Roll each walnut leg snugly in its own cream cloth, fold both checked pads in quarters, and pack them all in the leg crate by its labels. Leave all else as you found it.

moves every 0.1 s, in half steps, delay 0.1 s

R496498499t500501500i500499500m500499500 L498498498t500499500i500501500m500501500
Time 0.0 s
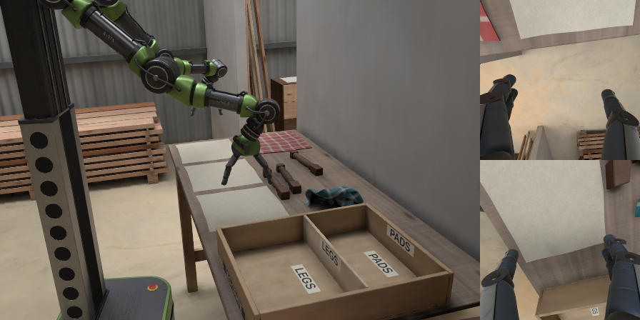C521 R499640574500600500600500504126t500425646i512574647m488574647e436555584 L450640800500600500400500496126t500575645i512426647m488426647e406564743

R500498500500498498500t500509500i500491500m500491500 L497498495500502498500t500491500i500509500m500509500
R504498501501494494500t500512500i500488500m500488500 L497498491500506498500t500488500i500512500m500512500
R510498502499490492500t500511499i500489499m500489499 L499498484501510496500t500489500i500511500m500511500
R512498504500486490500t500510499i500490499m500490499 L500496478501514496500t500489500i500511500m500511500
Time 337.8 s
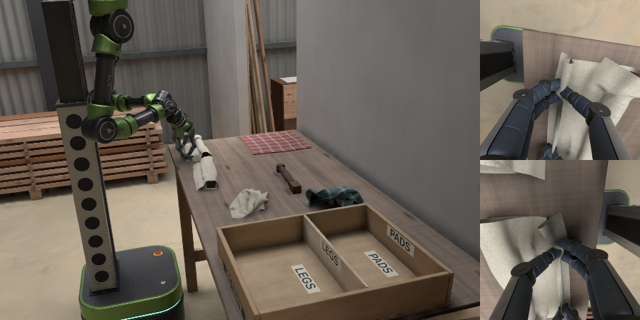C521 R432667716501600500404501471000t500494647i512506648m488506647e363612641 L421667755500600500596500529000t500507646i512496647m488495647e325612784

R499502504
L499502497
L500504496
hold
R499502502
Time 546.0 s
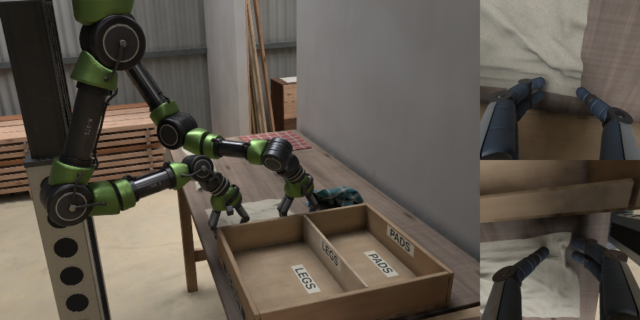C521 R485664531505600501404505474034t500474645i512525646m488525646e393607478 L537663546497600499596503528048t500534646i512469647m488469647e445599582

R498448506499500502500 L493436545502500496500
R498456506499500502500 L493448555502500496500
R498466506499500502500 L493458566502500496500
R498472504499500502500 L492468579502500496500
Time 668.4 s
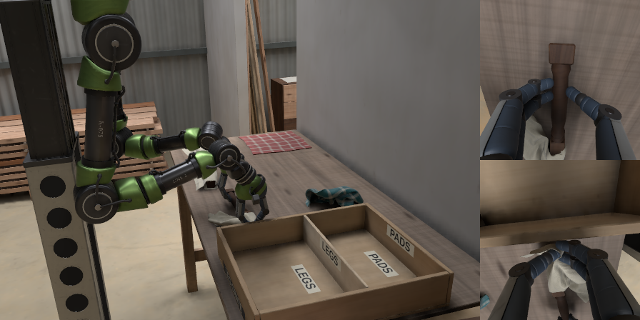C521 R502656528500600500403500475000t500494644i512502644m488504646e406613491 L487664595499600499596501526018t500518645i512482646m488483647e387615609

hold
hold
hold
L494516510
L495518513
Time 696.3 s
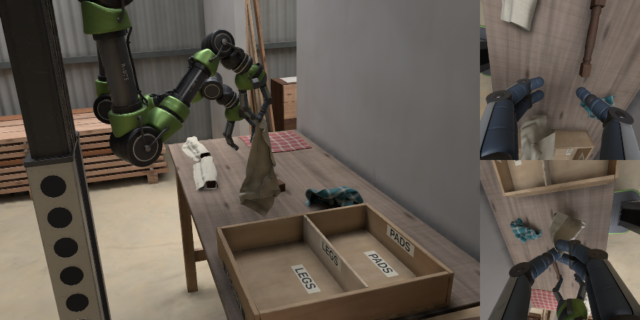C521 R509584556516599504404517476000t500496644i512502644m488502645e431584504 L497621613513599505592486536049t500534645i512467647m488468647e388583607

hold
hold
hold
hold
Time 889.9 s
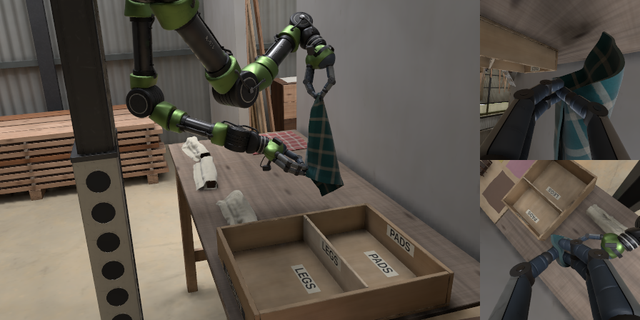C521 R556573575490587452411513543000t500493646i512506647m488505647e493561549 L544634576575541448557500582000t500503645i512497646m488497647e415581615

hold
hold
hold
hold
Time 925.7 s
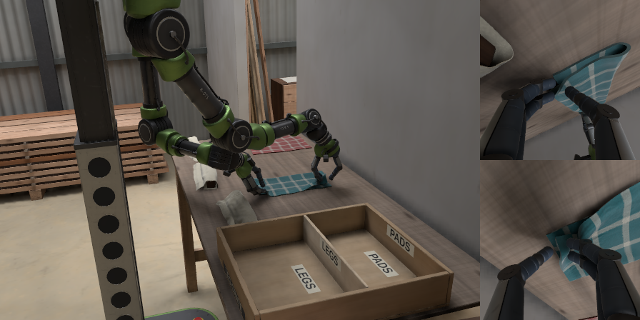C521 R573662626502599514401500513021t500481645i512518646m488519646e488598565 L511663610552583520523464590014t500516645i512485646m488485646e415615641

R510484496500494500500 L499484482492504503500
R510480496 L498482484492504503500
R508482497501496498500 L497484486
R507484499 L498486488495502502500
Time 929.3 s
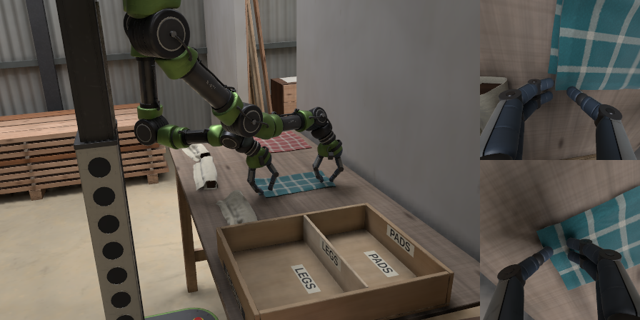C521 R573665628491600501401491505021t500481645i512518646m488519646e496589574 L515663606516599499596484525020t500519645i512482646m488482646e412615641

hold
hold
hold
R499492502501498498500 L498500499
R500488504500494494500 L498502499
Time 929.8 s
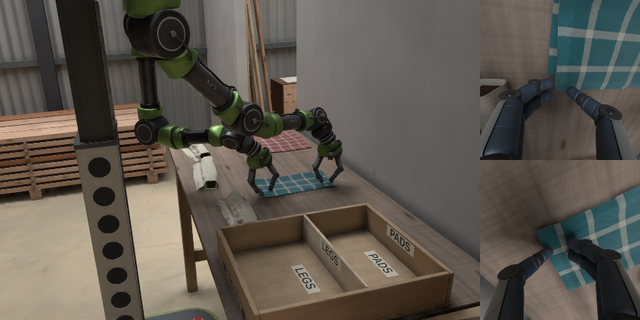C521 R573665629491600500401491505021t500481645i512518646m488519646e497589574 L515663606516599500596484523020t500519645i512482646m488482646e412615641

R498482510502490490500 L498504499
R499478513501488487500 L498506499
R498474516502486486500 L498506499
R500472517500486485500 L500508500
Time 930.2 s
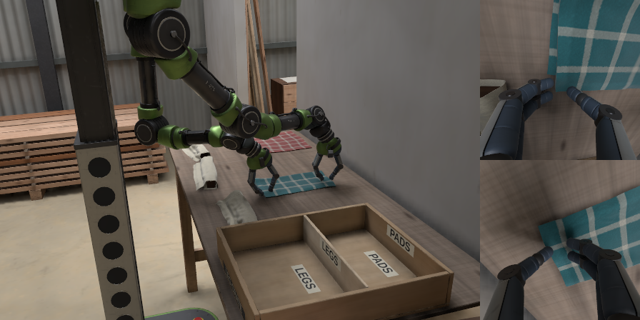C521 R574663630496600500400496501021t500481645i512518646m488519646e494591573 L515664606516599500596484523020t500519645i512482646m488482646e412615641

R500474517502486486500 L500508500
R500474517502486486500 L500508500
R501478513501488487500
R500482511500490489500 L501504498
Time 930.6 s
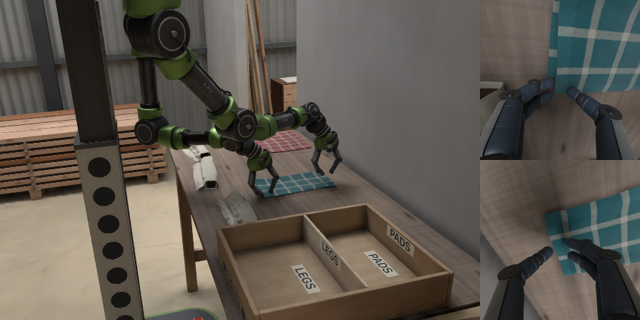C521 R574658633504600501400504492021t500481645i512518646m488519646e491593573 L515666606516599500596485523020t500519645i512482646m488482646e412615641

hold
hold
L498500499
hold
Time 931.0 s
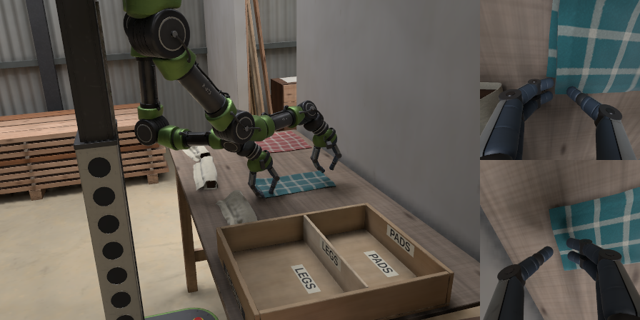C521 R575656635509600501401509488021t500481645i512518646m488519646e490594572 L515666606516599500596484523020t500519645i512482646m488482646e412615641

R498498499
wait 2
L499500497
R498498499 L499502497
hold
L500504500
hold
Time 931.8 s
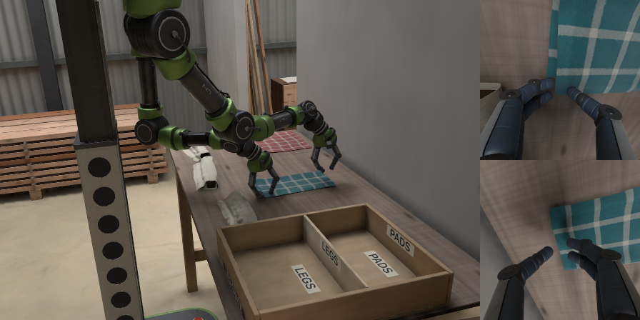C521 R574656635509600501401509488021t500481645i512518646m488519646e490594572 L515667606516599500596485523020t500519645i512482646m488482646e412615641

hold
L498502499
hold
Li500499501
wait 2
Lt500495500i500504501m500504501
L496502499501500496500
L494502498500500494500t500495500i500504500m500505500
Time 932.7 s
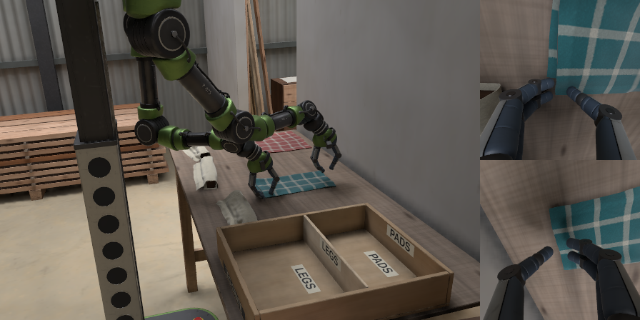C521 R574656635509600501401509488021t500481645i512518646m488519646e490594572 L515667606516599500596485523018t500518645i512483646m488483646e412615641

L493502497501500492500t500495500i500505500m500506500
L493502497502500490500t500495500i500505500m500506500
L493502497502500490500t500495500m500506500
L493504497502500490500t500495500i500504501m500506500
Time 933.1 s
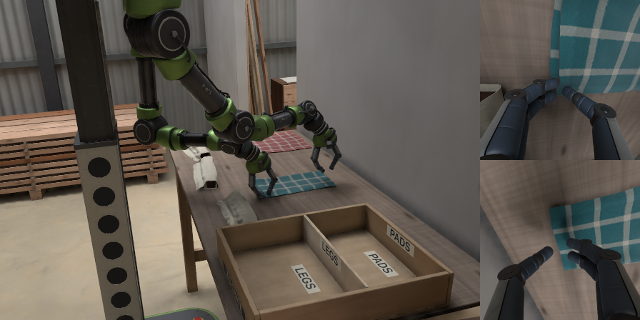C521 R574656635509600501401509488021t500481645i512518646m488519646e490594572 L515667606520598501595481523006t500512646i512489646m488489647e410615642

L493504497501500492500t500495500i500504501m500506500
L491504496503500493500t500494499i500504500m500506499
L491504496503500493500t500494499i500505500m500506499
L493504497t500497499i500505500
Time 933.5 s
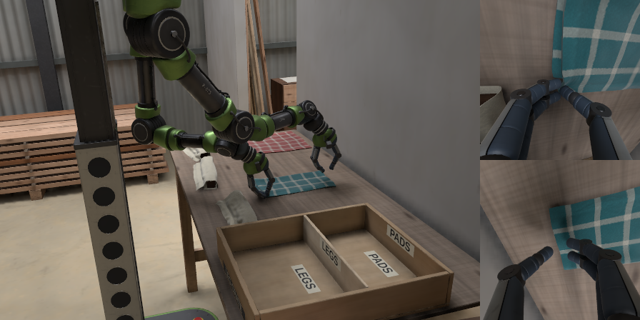C521 R574656635509600501401509488021t500481645i512518646m488519646e490594572 L514667606525597502594476523000t500508646i512494647m488495647e408614643

L494504498500500496500t500498499i500505500
Lt500494498i500503499
Lt500490496i500504498m500505498
Lt500487494i500506496m500507496
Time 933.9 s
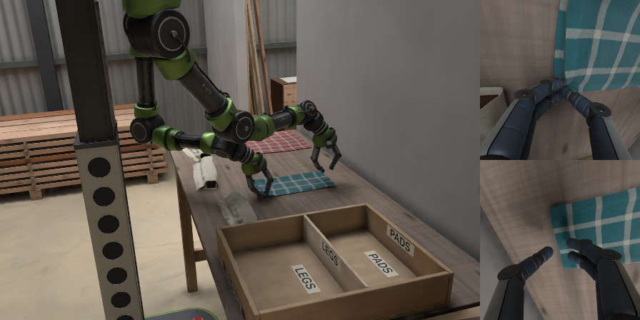C521 R574656635509600501401509488021t500481645i512518646m488519646e490594572 L513667606528596502593473523000t500509647i512497647m488498647e407614644

hold
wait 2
R499494493500498500500 L498500499501500503500
R499490487 L500498500500500506500t500496497i500501498m500499499
R501484477500498500500 L506494502500500511500t500509499i500490500m500487500
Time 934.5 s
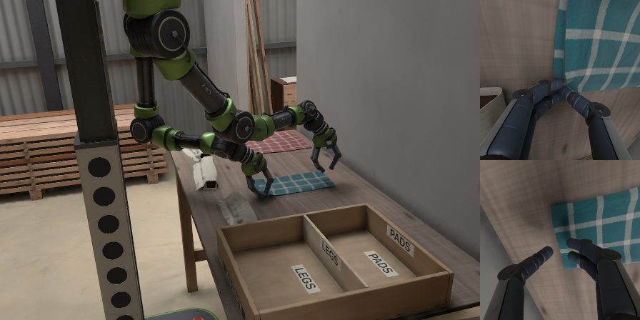C521 R574656635509600501401509488021t500481645i512518646m488519646e490594572 L513667606528596502593473523000t500506646i512496646m488499646e407614644

R500482468500496500500 L510492502498500514500t500517500i500482500m500480500
R502478462500496500500 L514490502498502516500t500518501i500482501m500481501
R502478458500496500500 L514490502499502519500t500511501i500489501
R503478456500496500500 L518492503499502519500
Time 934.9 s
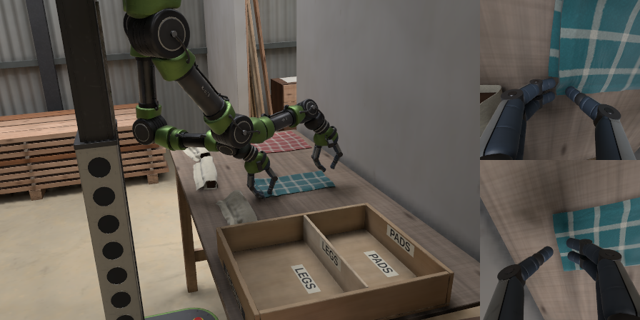C521 R575653630509600501401509486021t500481645i512518646m488519646e488597569 L515667606521598502595480523021t500520645i512482646m488482646e410615642

R500482457500496500500 L520494504499500519500t500501500
R502482458 L522496505499500519500
R501486460500498500500 L520498504499500519500
R502488464500498500500 L516500502498500516500
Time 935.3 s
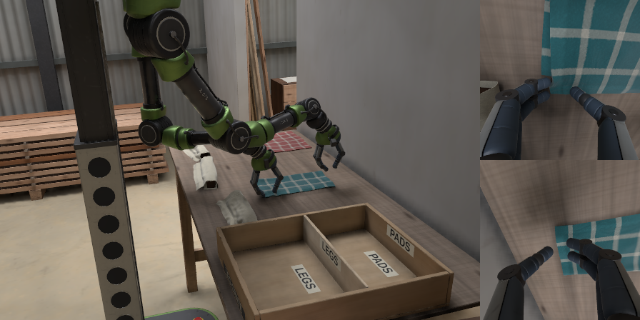C521 R575650623509600502402509484021t500481645i512518646m488519646e487600564 L518666607510600501597491523030t500524646i512477647m488477647e417615639

R499490470 L513498501498500514500
R500492478500498500500 L506502500
R500494485 L502504501
L499506502
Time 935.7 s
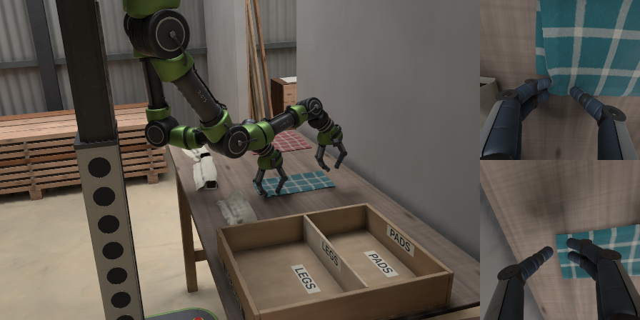C521 R576649618509600502402509483021t500481645i512518646m488519646e485601561 L520666607501600500597499523030t500524646i512477647m488477647e423615636

R500498496 L498504499
L498502499
L498502499
hold
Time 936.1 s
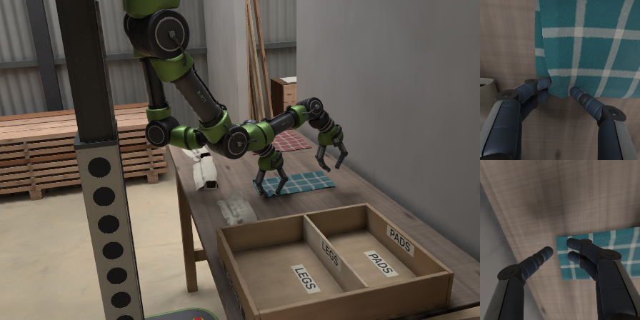C521 R576648617509600502402509482021t500481645i512518646m488519646e485602561 L520667608500600500597500523030t500524646i512477647m488477647e423615636

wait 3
L498502499
hold
hold
L498502499
hold
Lt500501500
hold
hold
Lt500496501i500506500m500505500
L496502499
Lt500495500i500506500m500505500
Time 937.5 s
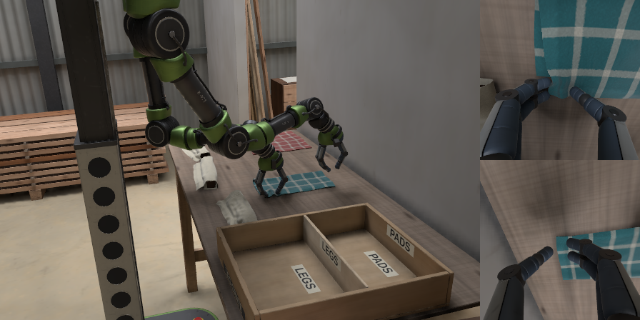C521 R576648617509600502402509482021t500481645i512518646m488519646e486602561 L520667608501600500597500523029t500523645i512478647m488478647e423615636

L496502499499500502500t500494500i500506500m500505500
Lt500494500i500506500m500505500
Lt500494500i500506500m500505500
Lt500494500i500506500m500505500
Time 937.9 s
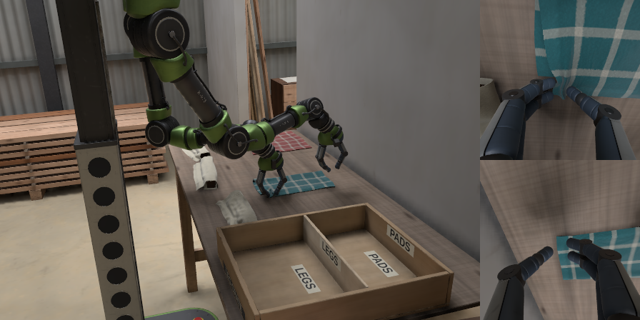C521 R576648617509600502402509482021t500481645i512518646m488519646e486602561 L520667607500600500597500523016t500518646i512485647m488484647e423615636

L496504500t500494500i500506500m500505500
Lt500494500i500507500m500505500
L496502500t500499499i500507499m500506500
Li500508498m500506499
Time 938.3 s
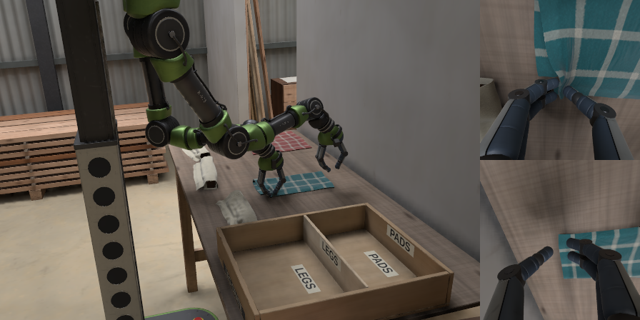C521 R576648617509600502402509482021t500481645i512518646m488519646e485602561 L520667607500600499597500523006t500513646i512490648m488489647e423615636

Li500509498m500506499
Lm500506499
Lt500499500i500503499m500506500
Li500502498m500506500
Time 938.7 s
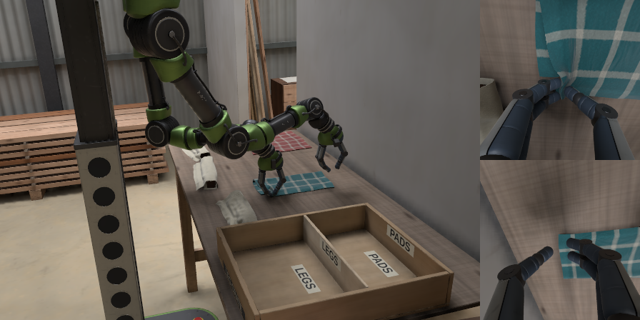C521 R576648617509600502402509482021t500481645i512518646m488519646e485602561 L520667607500600499597500523004t500515646i512494648m488494647e423615636

Lt500496498i500507497m500502498
Lt500492497i500510496m500504497
Lt500489496i500512495m500506496
L498502499
L496502499i500511496
hold
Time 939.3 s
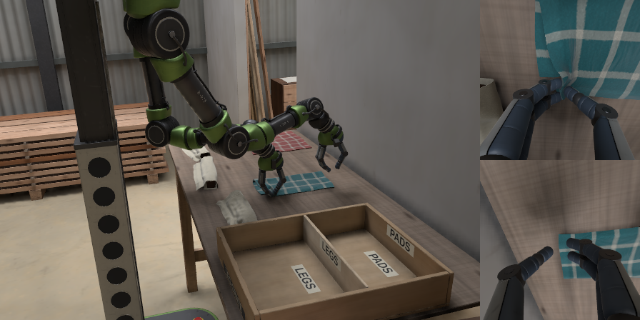C521 R576648617509600502402509482021t500481645i512518646m488519646e486602561 L520667607500600499597500523001t500514645i512495648m488497646e423615636

L494502498
L494504498
hold
L494502498
L494502500
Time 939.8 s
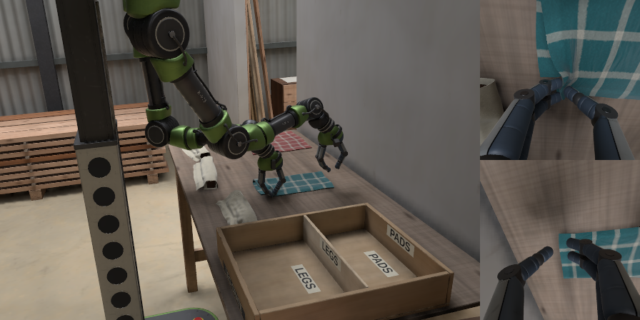C521 R576648617509600502402509482021t500481645i512518646m488519646e486602561 L520667607500600499597500523001t500514645i512495648m488497646e423615636

L494504500
hold
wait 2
L496498499
L496494499
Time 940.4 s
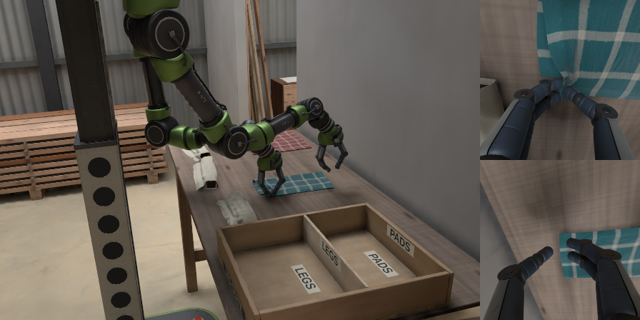C521 R576648617509600502402509482021t500481645i512518646m488519646e485602561 L520667607500600499597500523001t500514645i512495648m488497646e422615636

L496488500
L496482500
L495474502
L495468502
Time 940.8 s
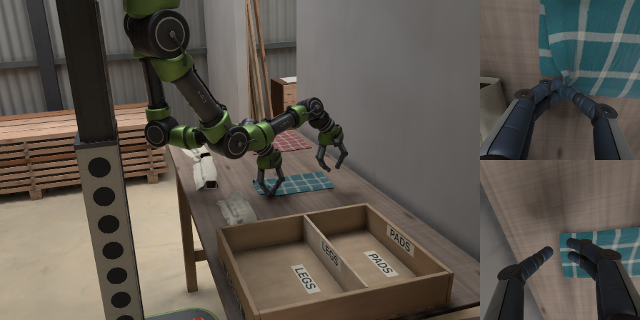C521 R576648617509600502402509482021t500481645i512518646m488519646e485602561 L519665607500600499597500523000t500514645i512495648m488497646e422615636

L496464505
L495462507
L494462510
L492460514
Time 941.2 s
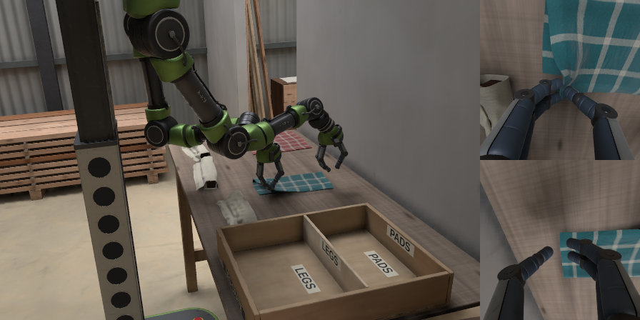C521 R576648617509600502402509482021t500481645i512518646m488519646e485602561 L519659608500600499597500523000t500514645i512495648m488497646e422615636

L493462519
L491466522
L490476524
L488488523
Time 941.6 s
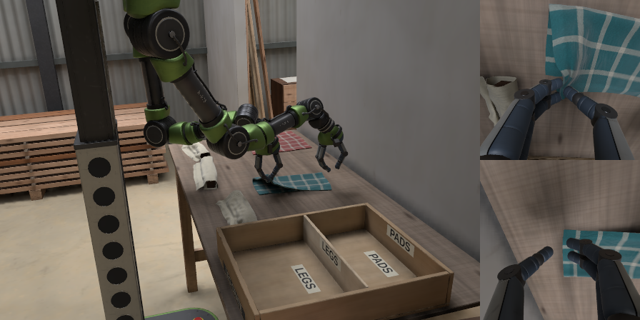C521 R576648617509600502402509482021t500481645i512518646m488519646e485602561 L517653612500600499597500523000t500514645i512495648m488497646e421615637

L488504525
L488518525
L490526520
L493530512
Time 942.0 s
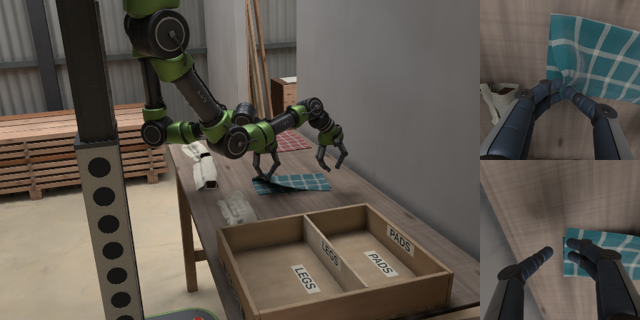C521 R576648617509600502402509482021t500481645i512518646m488519646e485602561 L516654616500600499597500523000t500514645i512495648m488497646e418615638

L497532503
L497532497
L499530491
L500526489
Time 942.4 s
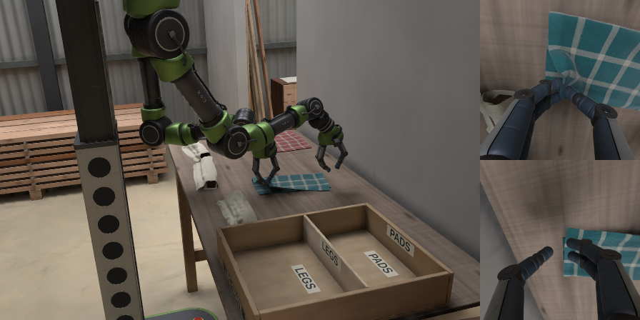C521 R576648617509600502402509482021t500481645i512518646m488519646e485602561 L515660617500600499597500523000t500513645i512495648m488497646e416615638

L500520489
L499514491
L499508493
hold
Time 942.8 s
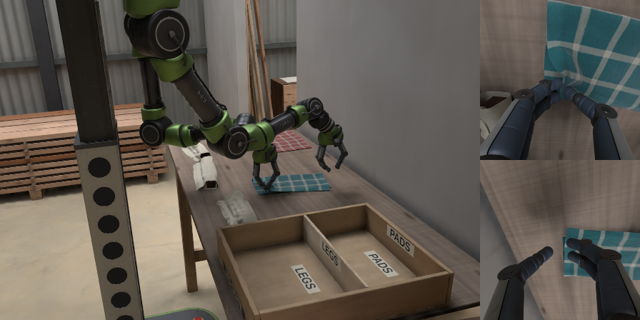C521 R576648617509600502402509482021t500481645i512518646m488519646e485602561 L516663615500600499597500523000t500513645i512495648m488497646e417615638

hold
hold
L503500499
L506500500
L510500502
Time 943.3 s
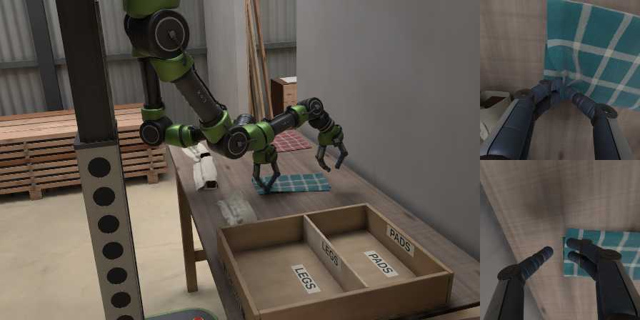C521 R576648617509600502402509482021t500481645i512518646m488519646e485602561 L516664615500600499597500523000t500513645i512495648m488497646e417615638

L513500501
L514500502
L517500500
L514500502
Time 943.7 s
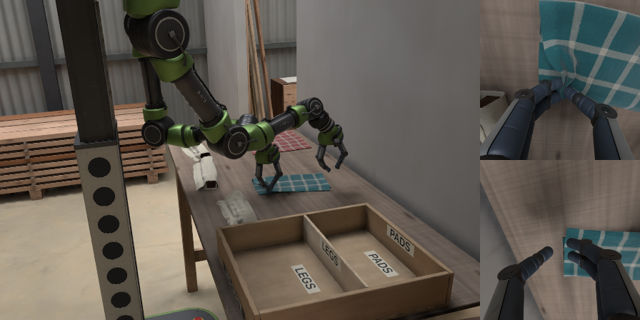C521 R576648617509600502402509482021t500481645i512518646m488519646e485602561 L518664615500600499597500523000t500513645i512495648m488497646e419615638

L511500500
L506500500
hold
hold
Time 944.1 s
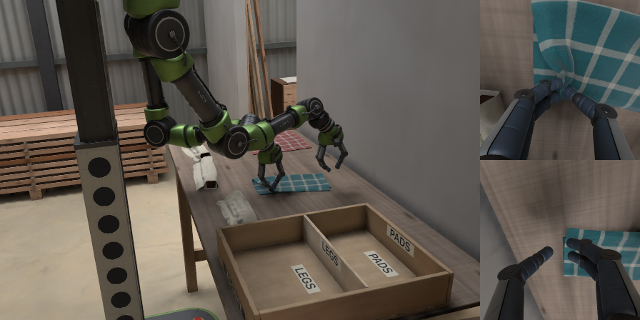C521 R576648617509600502402509482021t500481645i512518646m488519646e485602561 L520664615500600499597500523000t500513645i512495648m488497646e421615637

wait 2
R493500497499502502500t500495500i500505500m500504500
R486504497500502506500t500494500i500506500m500505500
R476510495497504512500
R468516494498504516500
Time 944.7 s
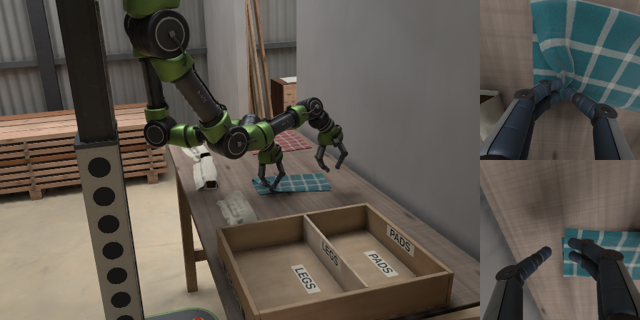C521 R575649617507600502402508483027t500477645i512522646m488521646e485602561 L520664615500600499597500523000t500513645i512495648m488497646e421615637

R466520493498506521500
R466524493497506523500
R470528494497506523500
R474530494497506523500
